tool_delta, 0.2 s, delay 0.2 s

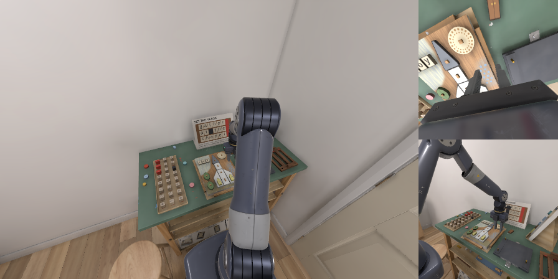R 137 628 556, 0 100 0, 97 0 25, 34. Base. Camera 702, 0 65 76, 100 0 0

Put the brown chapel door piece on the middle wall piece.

R581533502500500509500 B500500500
